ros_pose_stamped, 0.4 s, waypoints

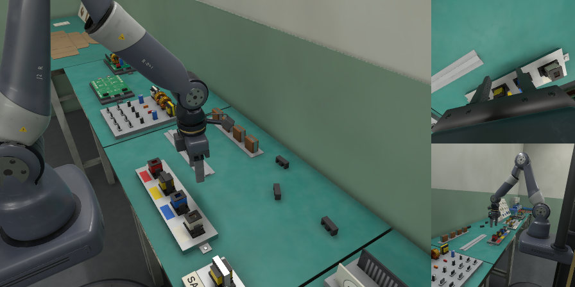R 423 -33 85, 0 0 -100, -21 -98 0, 56. Base. Camera 170 -627 618, 38 72 -58, 87 -49 -5
pose: {position: {x: 0.4235, y: -0.0333, z: 0.0846}, orientation: {x: -0.994, y: 0.106, z: 0.003, w: 0.001}}
gripper: {position: 0.0562}
base: {forward: 0.0000, left: 0.0000, turn_left: 0.000}

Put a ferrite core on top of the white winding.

pose: {position: {x: 0.5555, y: -0.1207, z: 0.0504}, orientation: {x: -0.966, y: 0.257, z: 0.001, w: 0.000}}
